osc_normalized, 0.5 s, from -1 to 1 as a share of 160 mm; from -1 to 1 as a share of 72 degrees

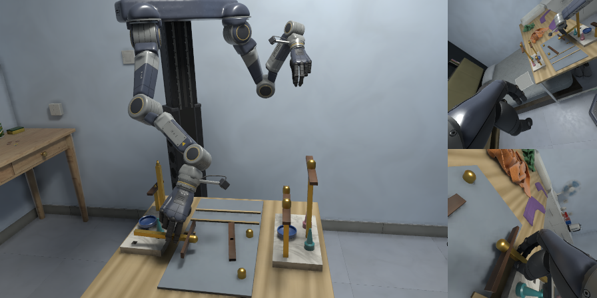R 566 -374 58, -23 -25 -94, 72 -69 1, 9, tips 15 34 124, 24 57 126, 6 59 125, -10 42 56, -22 41 51. L 332 331 391, -1 0 -100, -87 50 1, 37, tips 15 -21 125, 23 -73 125, 6 -72 125, -10 -40 66, -22 -39 59. Base. Camera 1321 -655 605, -80 49 -34, 54 84 -5

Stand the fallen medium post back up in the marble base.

[-0.004, -0.002, 0.515, 0.065, -0.051, -0.006, 1.00, 0.000, 0.000, 0.000, 0.000, 0.000, 0.000, 0.000, 0.000, 0.000, 0.001, 0.007, -0.008, 0.000, 0.000, 0.000, -0.002, -0.001, 0.001, 0.000, 0.000, 0.000, 0.23, 0.000, 0.000, 0.000, 0.000, 0.000, 0.000, 0.000, 0.000, 0.000, 0.000, 0.000, 0.000, 0.000, 0.000, 0.000, 0.000, 0.000, 0.000]
